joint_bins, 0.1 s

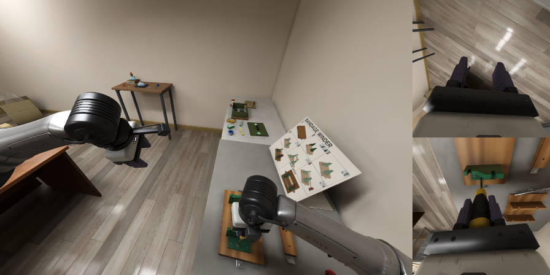R joints 83 15 -80 106 -94 99 65, 438 19 187, -1 0 -100, 42 -91 0, 30. L joints 121 73 -90 129 -87 100 -5, 404 352 369, 39 13 -91, -78 -48 -40, 52. Torso joints 350. Base. Head 29 37. Camera 236 42 654, 70 38 -60, 48 -88 0

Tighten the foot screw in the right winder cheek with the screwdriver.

127 127 129 127 128 130 165 0 128 128 128 128 128 128 128 141 128 128 128 128 128 128
